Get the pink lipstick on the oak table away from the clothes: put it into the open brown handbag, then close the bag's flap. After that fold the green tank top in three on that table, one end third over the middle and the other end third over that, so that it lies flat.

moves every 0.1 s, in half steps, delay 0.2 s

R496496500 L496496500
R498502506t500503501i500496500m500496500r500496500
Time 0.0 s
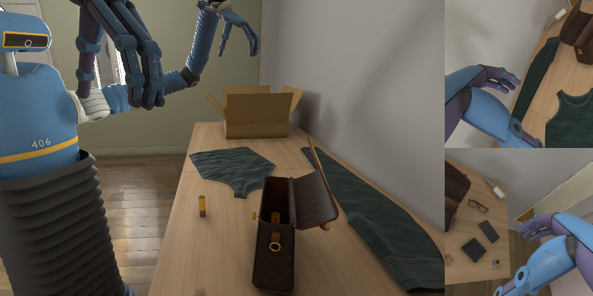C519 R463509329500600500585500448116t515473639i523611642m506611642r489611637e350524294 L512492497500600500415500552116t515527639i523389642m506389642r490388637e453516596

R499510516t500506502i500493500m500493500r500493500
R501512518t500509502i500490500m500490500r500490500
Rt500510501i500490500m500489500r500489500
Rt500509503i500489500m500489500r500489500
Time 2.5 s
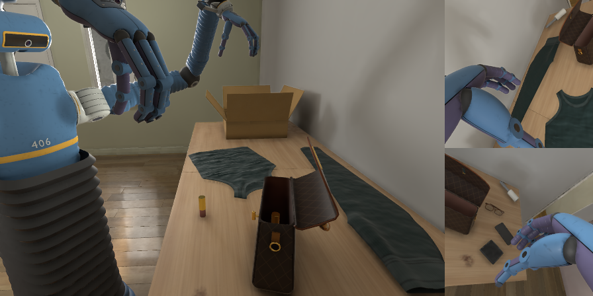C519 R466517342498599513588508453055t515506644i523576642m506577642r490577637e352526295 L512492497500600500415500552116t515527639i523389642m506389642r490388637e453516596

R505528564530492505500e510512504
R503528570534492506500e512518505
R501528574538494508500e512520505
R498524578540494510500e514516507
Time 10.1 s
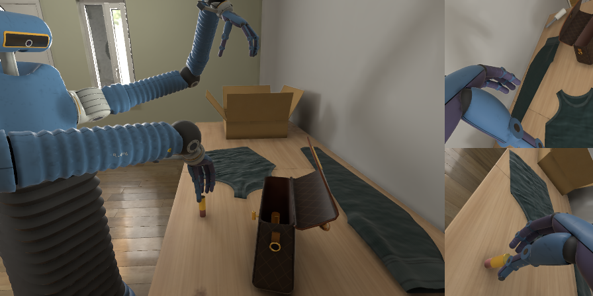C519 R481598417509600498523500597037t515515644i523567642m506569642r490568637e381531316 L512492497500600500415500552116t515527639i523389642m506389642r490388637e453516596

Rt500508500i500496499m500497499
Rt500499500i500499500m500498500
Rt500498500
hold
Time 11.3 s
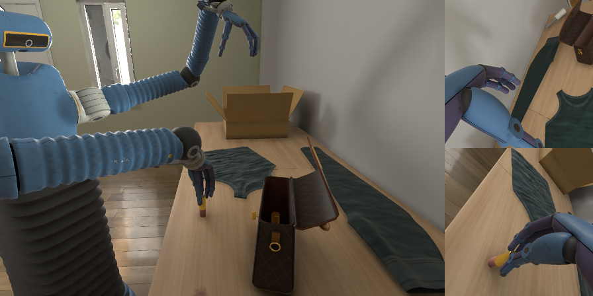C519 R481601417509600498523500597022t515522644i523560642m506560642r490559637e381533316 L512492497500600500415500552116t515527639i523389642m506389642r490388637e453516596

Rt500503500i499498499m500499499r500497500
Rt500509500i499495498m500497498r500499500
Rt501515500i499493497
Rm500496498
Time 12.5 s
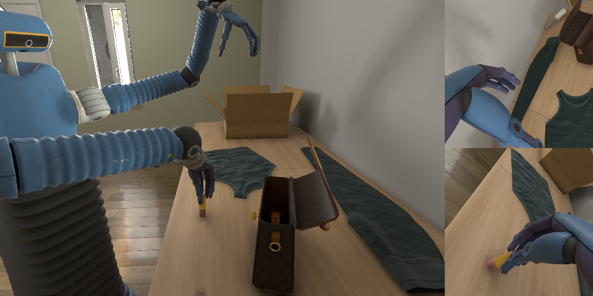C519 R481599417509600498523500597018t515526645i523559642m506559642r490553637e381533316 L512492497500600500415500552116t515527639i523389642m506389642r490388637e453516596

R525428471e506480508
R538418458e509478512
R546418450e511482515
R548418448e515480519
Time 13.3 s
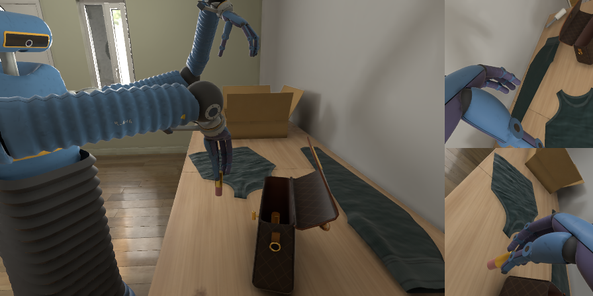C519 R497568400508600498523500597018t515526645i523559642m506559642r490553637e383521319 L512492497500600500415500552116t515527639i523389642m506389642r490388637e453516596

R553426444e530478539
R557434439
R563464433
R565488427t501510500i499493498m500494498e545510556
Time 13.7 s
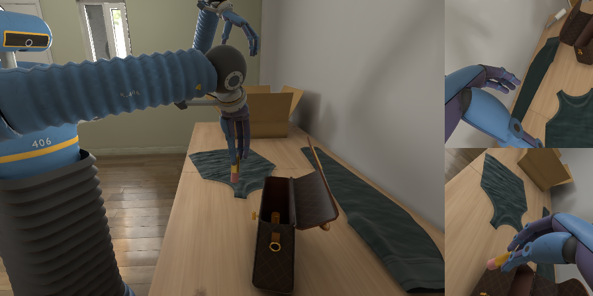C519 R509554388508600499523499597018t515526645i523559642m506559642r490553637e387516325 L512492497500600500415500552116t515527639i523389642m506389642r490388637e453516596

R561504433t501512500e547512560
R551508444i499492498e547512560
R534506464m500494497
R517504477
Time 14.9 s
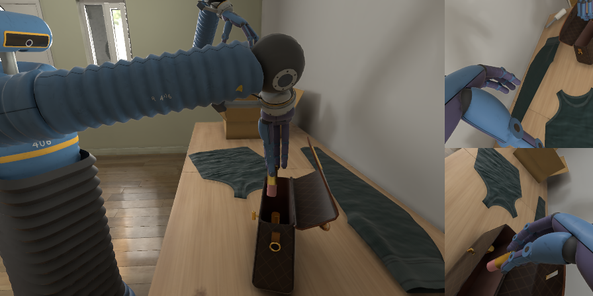C519 R525555371508600498523500597017t515526645i523558642m506559643r490553637e398519339 L512492497500600500415500552116t515527639i523389642m506389642r490388637e453516596

R496512500
R498528498
R500542498
R500556500
R500560498e512536509
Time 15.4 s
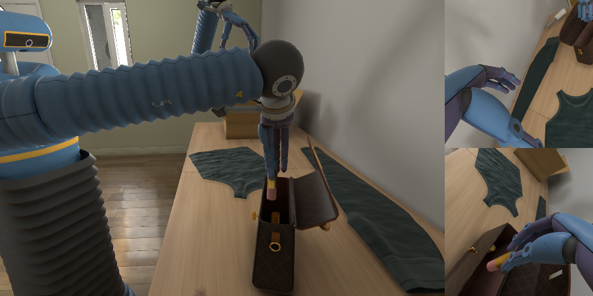C519 R525558371508600498523500597017t515526645i523558642m506559643r490553637e398521338 L512492497500600500415500552116t515527639i523389642m506389642r490388637e453516596

R500558498e512534511
R500552498e513534513
R500550498e515534515
R500550498e511534515
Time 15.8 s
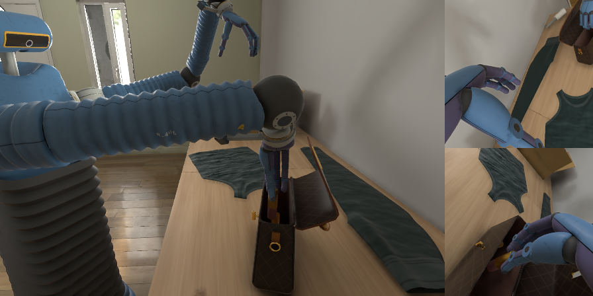C519 R526572371508600498523500597017t515526645i523558642m506559643r490553637e398529337 L512492497500600500415500552116t515527639i523389642m506389642r490388637e453516596

R500544498e515530517
R500534498e511526517
R500530500e513524519
R500528500e513524519
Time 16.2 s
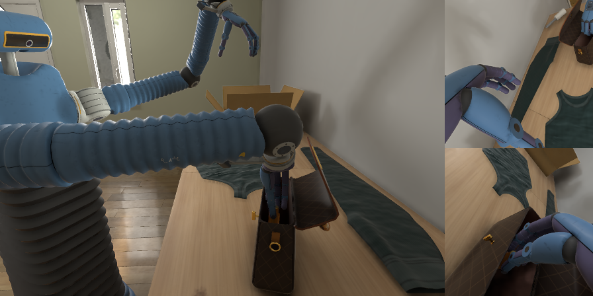C519 R527583371508600498523500597017t515526645i523558642m506559643r490553637e399534337 L512492497500600500415500552116t515527639i523389642m506389642r490388637e453516596

R498524500e511520517
R498520500
R498512500t501508499
R498508500
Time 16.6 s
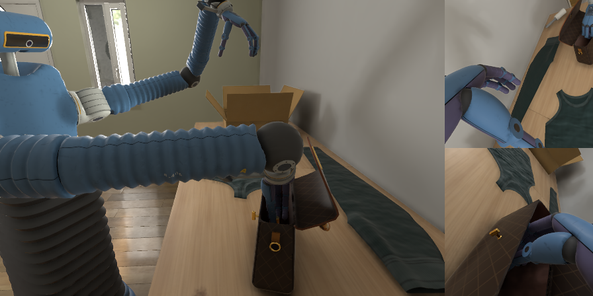C519 R527589371508600498523500597017t515526645i523558642m506559643r490553637e399537337 L512492497500600500415500552116t515527639i523389642m506389642r490388637e453516596

hold
R496496500
hold
hold
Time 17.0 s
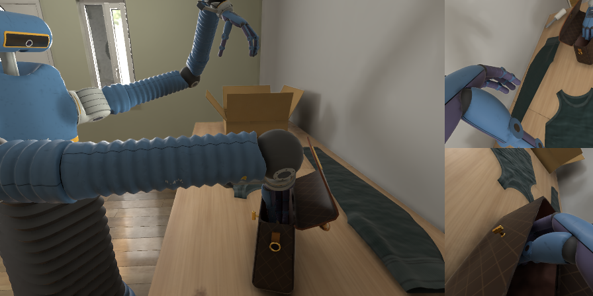C519 R528591371508600498523500597017t515526644i523559642m506559643r490553637e399538338 L512492497500600500415500552116t515527639i523389642m506389642r490388637e453516596

hold
R498500500
R498504500
R498508500
R496506498
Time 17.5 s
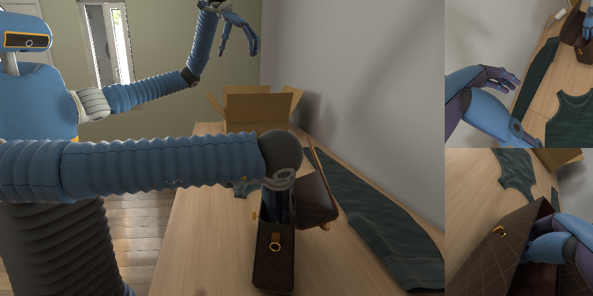C519 R528591371508600498523500597017t515526644i523559642m506559643r490553637e399538338 L512492497500600500415500552116t515527639i523389642m506389642r490388637e453516596

R496506500
R496506500
R498506500
R498506498
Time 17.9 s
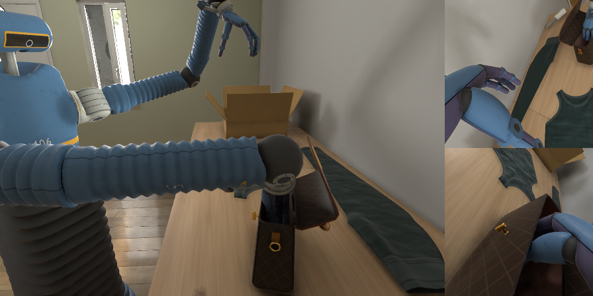C519 R528594371508600498523500597017t515526644i523559642m506559643r490553637e399540338 L512492497500600500415500552116t515527639i523389642m506389642r490388637e453516596

R498508500
R498508500
R496506500
R496506498
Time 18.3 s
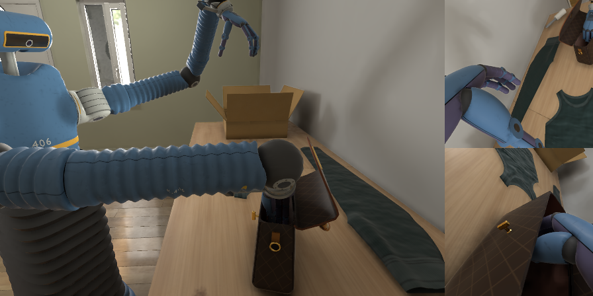C519 R528596371508600498523500597017t515526644i523559642m506559643r490553637e400542338 L512492497500600500415500552116t515527639i523389642m506389642r490388637e453516596

hold
Rm500494497
hold
hold
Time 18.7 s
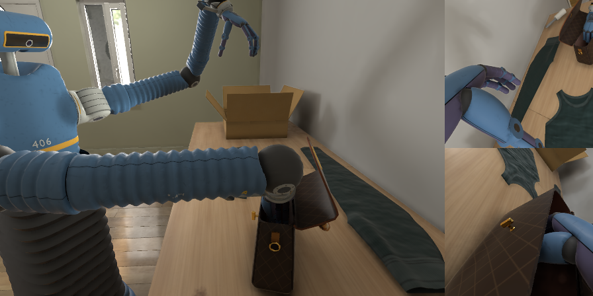C519 R528598370508600498523500597017t515526644i523559642m506559643r490553637e400542338 L512492497500600500415500552116t515527639i523389642m506389642r490388637e453516596

Rt500504500i499497499m500497498
Rt499500500i500500501m500500501
Rt500499500i500501500m500501500r500501500
Rt500499500
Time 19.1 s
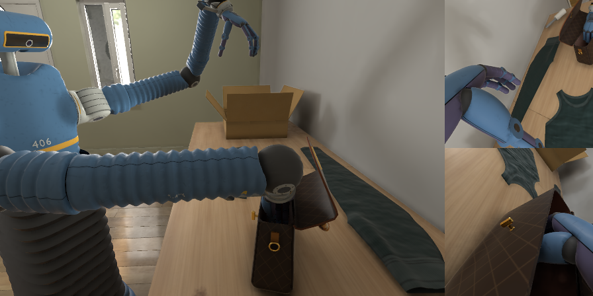C519 R528598370508600498523500597018t515526644i523559643m506559643r490553637e400542338 L512492497500600500415500552116t515527639i523389642m506389642r490388637e453516596

Rt500499500i500501499m500501499r500502500
Rt500499500r500502500
Rt500494500i500505499m500505499r500506500
Rt500492500i499506499m500506499r500510500
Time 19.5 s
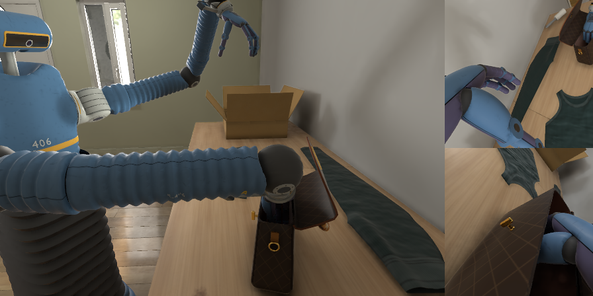C519 R528598370508600498523500597021t515525644i524561643m506561643r490554637e400542338 L512492497500600500415500552116t515527639i523389642m506389642r490388637e453516596

Rt500494500i499504500m500504500r500510500
Rm500501500
Ri500499500m500499500
hold
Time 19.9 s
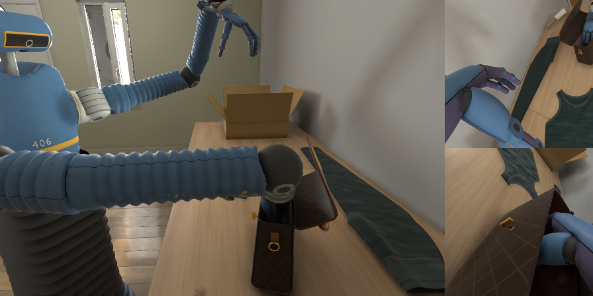C519 R528598370508600498523500597033t515518644i523566642m506567642r490563637e400542338 L512492497500600500415500552116t515527639i523389642m506389642r490388637e453516596

Rm500499500
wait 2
R496488500
R496476500
R494456500e507480512
R492442502t500499500i500501500m500501500r500501500e506470510
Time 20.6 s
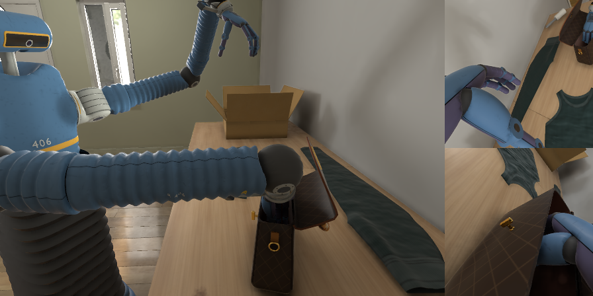C519 R528598370508600498523500597033t515517644i523565642m506565642r490566637e400542338 L512492497500600500415500552116t515527639i523389642m506389642r490388637e453516596

R490426502e508466510
R488418501t500499500r500501500e506466510
R490412502r500501500e503464512
R490410502t500498500i500502500m500502500r500502500e507460516
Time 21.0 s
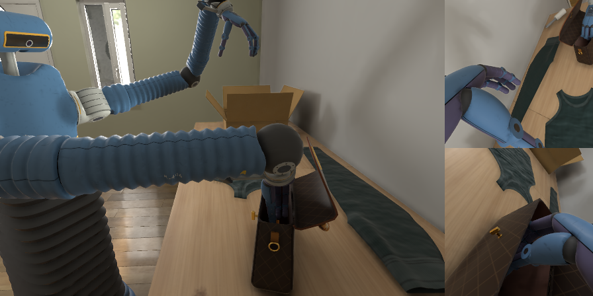C519 R527585371508600498523500597034t515517644i523566642m506566642r490567638e399534337 L512492497500600500415500552116t515527639i523389642m506389642r490388637e453516596

R492412502502506498500r500502500e504458510
R496408502502514498500
R498406502502524496500t500496500i500504501m500504500r500504500
R502406504504530496500t500498500i500502500m500502500r500502500
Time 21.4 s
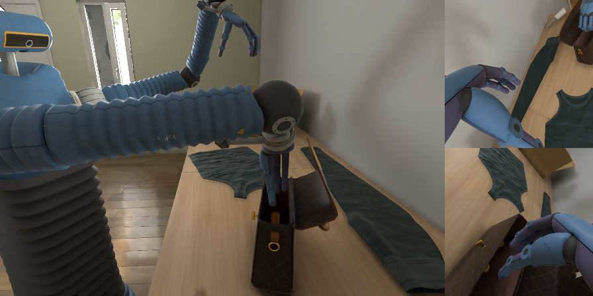C519 R526566371509600498526500597038t515515644i523568642m506568642r490569638e397523336 L512492497500600500415500552116t515527639i523389642m506389642r490388637e453516596

R504404502504532494500t500495500i500504500m500505500r500505500e490452502 Le502506500
R504408506504532494500t500498500i500501500m500501500r500501500e490448504
R508410504502534494500t500495499i500504500m500504500r500504500e497448512
R516422503502534494500t500498500i500502500m500502500r500502500e507460522
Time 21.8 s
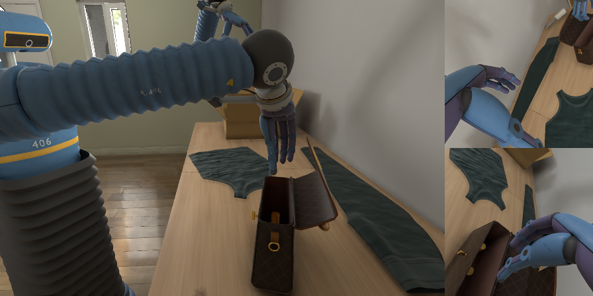C519 R527550372511599498543497590044t515512644i523571642m506571642r490572638e394516334 L512492497500600500415500552116t515527639i523389642m506389642r490388637e453516596

R538438502504534494500t500495499i500505500m500505500r500505500e520472545 Le502500500
R558456501504534494500t500499500i500502500m500501500r500501500e539480566
R574478503504534494500t500496499i500504500m500504500r500504500e552494586
R576506501502532494500t500495499i500505500m500505500r500505500
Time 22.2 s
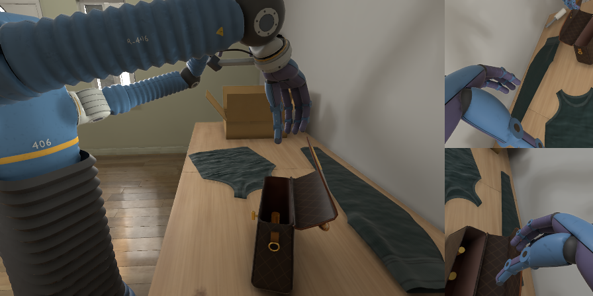C519 R532534372514599497564493577052t515508644i523575642m506575642r490576638e393506337 L512492497500600500415500552116t515527639i523389642m506389642r490388637e453517596

R556530501500522494500
R528552499
R506558496500502498500
R498550498
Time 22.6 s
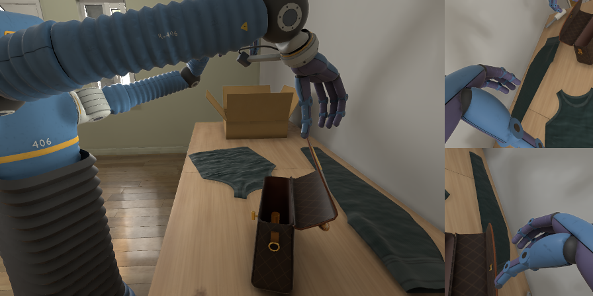C519 R548536373516599496579489560062t515503643i523581642m506581642r490582638e402508350 L512492497500600500415500552116t515527639i523389642m506389642r490388637e453516596

R496534500
R496520502t500499500
R496506502
hold
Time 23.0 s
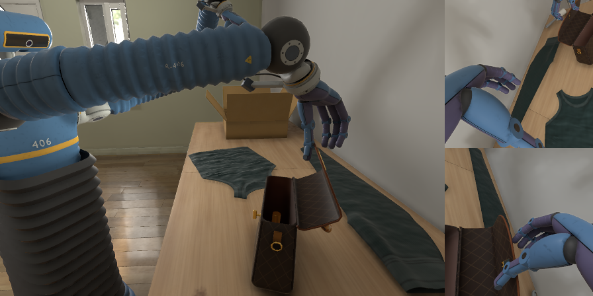C519 R549545372517599496579489560063t515502643i523581642m506581642r490582638e402512348 L512492497500600500415500552116t515527639i523389642m506389642r490388637e453516596

hold
hold
hold
hold
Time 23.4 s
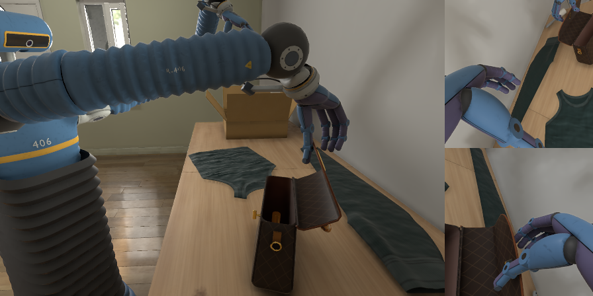C519 R549546373517598496579489560064t515501643i523581642m506581642r490582638e402513348 L512492497500600500415500552116t515527639i523389642m506389642r490388637e453516596

R494496498
hold
hold
hold
R486496501e500494504
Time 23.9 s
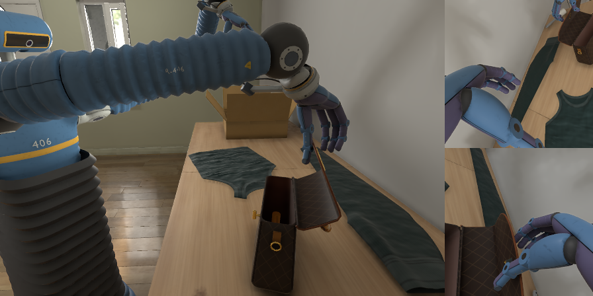C519 R549547372517598496579489560064t515501643i523581642m506581642r490582638e402513347 L512492497500600500415500552116t515527639i523389642m506389642r490388637e453516596

R476494505e490490490
R458490506498500498500
R439496511498500496500
R423494515500500494500
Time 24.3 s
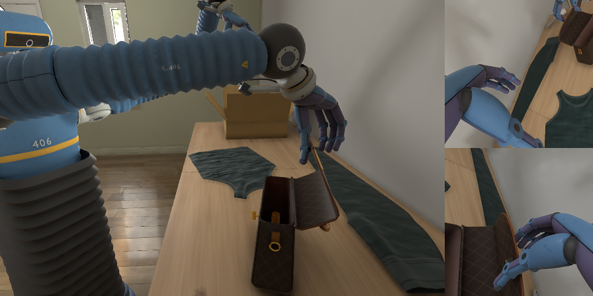C519 R547546373517598496579489560064t515501643i523581642m506581642r490582638e399510345 L512492497500600500415500552116t515527639i523389642m506389642r490388637e453516596

R411498518500500494500e439472429
R409510520498500494500
R411522520498498494500
R419540518498498494500t499503501i501499500m500499500r500497500e450492452
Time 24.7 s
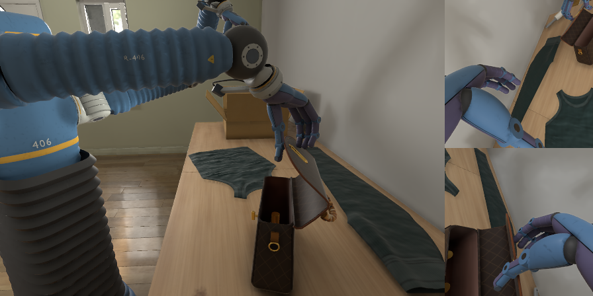C519 R530546376522597495579485560067t516500643i522584642m506581642r490582638e382502325 L512492497500600500415500552116t515527639i523389642m506389642r490388637e453516596

R425552515498500492500t499507502i501497500m500498500r500495500e454488460
R433562513497500488500r500496500
R441568511497498484500t499506501m500498499
R450574510495498482500t500505500i500497499m500498499r500498500
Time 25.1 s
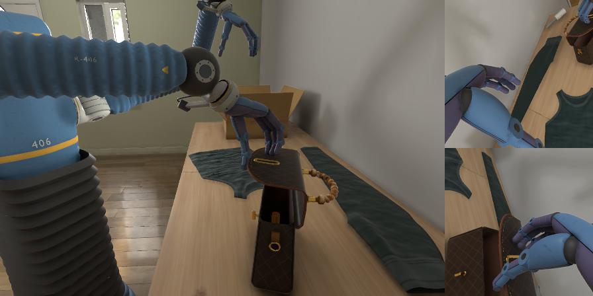C519 R516553380528596493578482560065t516501643i523583642m506580642r490579638e373499317 L512492497500600500415500552116t515527639i523389642m506389642r490388637e453516596

R458578508495500482500i500498500
R468582507497500482500t500495498i500501500m500503500r500505500
R478584505497500482500t500493499m500503501
R490580502497500484500
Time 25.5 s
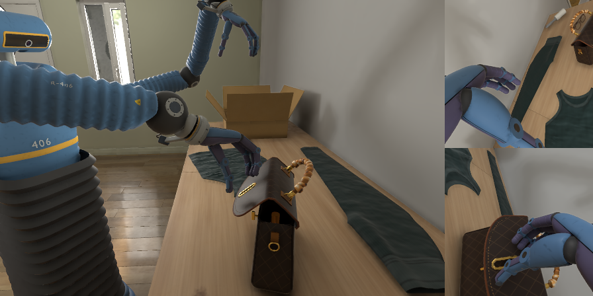C519 R506569382540591490575474561055t515508644i523579642m506578641r490576638e365497311 L512492497500600500415500552116t515527639i523389642m506389642r490388637e453516596

R500564498497500486500
R502542498496498490500
R500524498498500494500
R500508500500500496500
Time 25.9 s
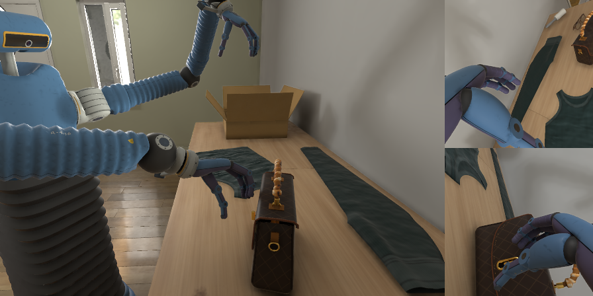C519 R505587382551585488571466562064t515501643i523581642m506581642r490582638e365522303 L512492497500600500415500552116t515527639i523389642m506389642r490388637e453516596

R498502500
hold
hold
hold
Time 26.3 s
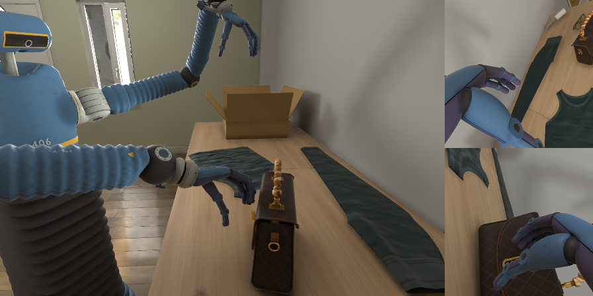C519 R505589382553584488570465562064t515501643i523581642m506581642r490582638e364525302 L512492497500600500415500552116t515527639i523389642m506389642r490388637e453516596

hold
R500496500
R500496502
hold
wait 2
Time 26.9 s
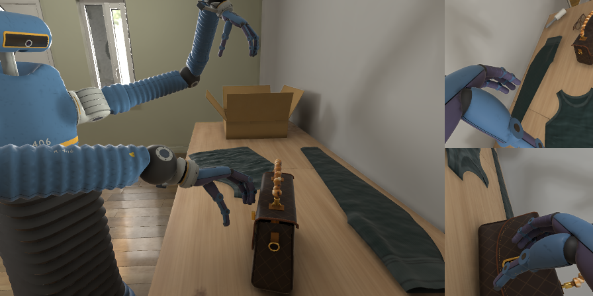C519 R506589383553584488570465562064t515501643i523581642m506581642r490582638e365525303 L512492497500600500415500552116t515527639i523389642m506389642r490388637e453516596

R490494500 L498504496i500501500m500501500r500501500
R480490503 L502514494500502500500t500499501i500502500m500502500r500502500
R466484506e486492491 L510534490500504500500t500497501m500501500
R453478512 L517550485502508500500t500490503i500506501m500503500r500505500
R451474522498494504500 L521568481502508500500t500496502i500503500m500503500r500503500
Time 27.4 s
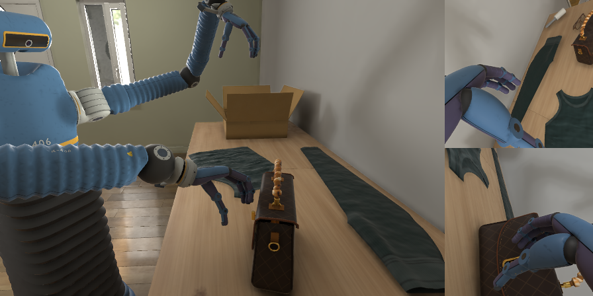C519 R503588383553584488570465562064t515501643i523581642m506581642r490582638e363525301 L513494496500600500415500553116t515527639i523391642m506390642r490390637e453518597

R456476534498488510500 L525576477500510500500t500496501i500505500m500507500r500506500
R474478545497482514500 L529582477500510502500m500505500
R488484547497478518500 L527580479500510502500t500497500i500505500m500506500r500506500e500520504
R496486540497480516500 L523568481500508500500
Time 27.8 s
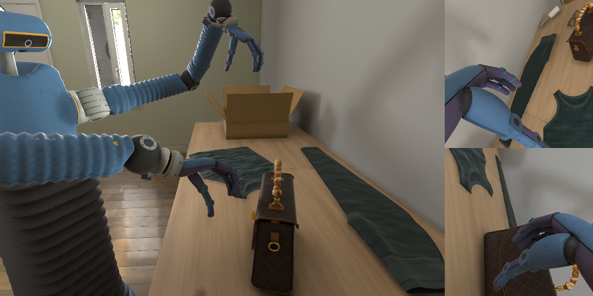C519 R495585388551585489568468566064t515501643i523581642m506581642r490582638e360518301 L517507493499600501418499558111t515521641i523395642m506394642r490394637e453522598

R497486532497484514500 L517554485500506500500r500502500
R497490528497486512500e531420565 L513548483500506500500t500497500i500504500m500504500r500503500
R501486532497484512500e530484535 L517556481502508500500t499498500
R500490544497478516500e534556502 L523570477502510500500t499498500i500500499m500501500r500501500
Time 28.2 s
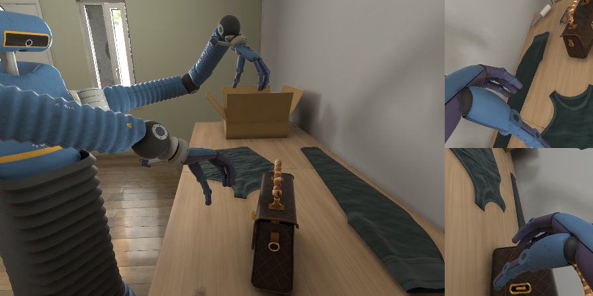C519 R493583397542591494561477575064t515501643i523581642m506581642r490582638e366494314 L523523489498600502422498563103t515518641i523400642m506400642r490399637e453526598

R502492550497476520500e541594490 L529580475500510500500t500497502i500501500m500502500r500503500
R506492550497474520500e546592500 L529580477500510500500t500495502m500501500r500505500
R508492550497474520500 L527582479500510502500t500487502i500506501m500503500r500506500
R510494550497474518500r500499500 L527580479500510500500t500505498i500502500r500501500
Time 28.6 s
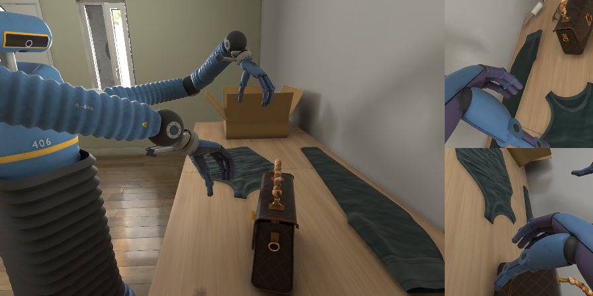C519 R494582405532595497552485584064t515501643i523581642m506581642r490582638e372498317 L528538485498600503427497568098t515515642i523402642m506403642r490402637e454529597

R517502561497476518500t500501500e568558551 L527580477502510500500t500505497i500504500m500505500r500502500
R529508571497478518500t500500499m500499500e577548572 L527580475502510500500t500505500i500504500m500505500r500505500e517514481
R538514578497478516500t500501500i500499500e584546586 L527582475500510500500t500496500m500505500r500505500
R547518576497480514500t500505501i500496500m500497499r500499500 L527578477500510500500t500492499i500505500m500505500r500505500
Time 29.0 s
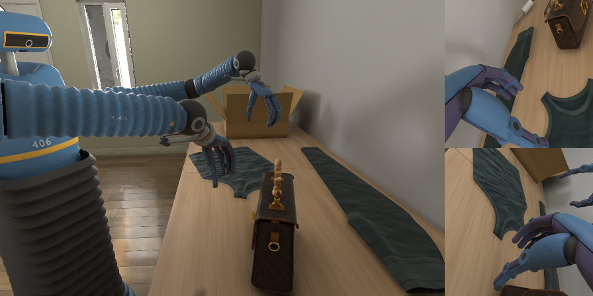C519 R496582417519598500537493593064t515501643i523581642m506581642r490581638e383511322 L535556480497600504432495573092t515513642i523406642m506406642r490406637e456533595

R549528574495480514500t500501500i500499500m500499500 L527584477502510502500t500490499i500504500m500505500r500505500e521520473
R551524572495480514500 L529578475500510500500t500489499i500505500m500505500r500505500e519516475
R543528570497482512500i500501500r500499500e567582607 L527576475500510500500t500490500i500505500m500505500r500505500e519518471
R531542563498486510500e556598595 L527582477502510500500t500497500i500505500m500505500r500504500e522528465
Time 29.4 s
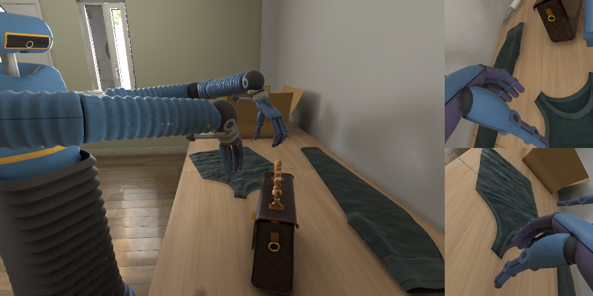C519 R507587435506600499521500598059t515504643i523579642m506579642r490581638e403521346 L542576474496600505438493578079t515506642i523413643m506414642r490414637e461537590

R522544551e538574578 L531570473t500498500i500505500m500504500e528524465
R512544545500498502500e525566559 L529566471t500495501i500503499m500501499e524522463
R502542536500500500500e518562545 L527558475t500488502i500505499m500502499
R501536530e514544539 L527546477t500499500i500501500m500501500
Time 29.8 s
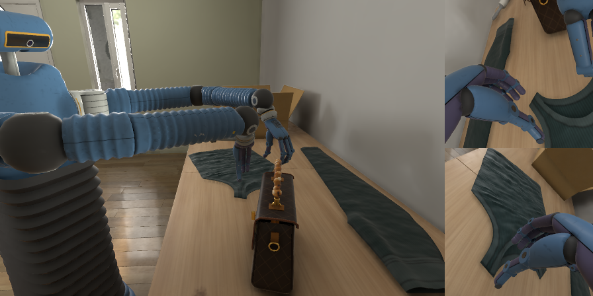C519 R514596447499600498512502599060t515504643i523579642m506579642r490580638e411537360 L549594470496600506443493582066t515499643i523419643m506419642r490419637e465541583

R499524520 L521532483
R497516514 L511522488
R498504506 L504506494
hold
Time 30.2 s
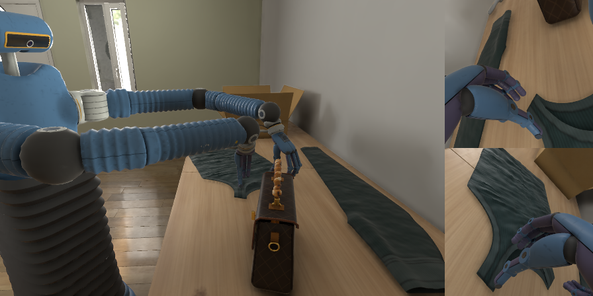C519 R515604453499600498512502599060t515504643i523579642m506579642r490580638e412543364 L554604465496600506443493582061t515496643i523421642m506420642r490419637e468544578

hold
R498496498
hold
hold
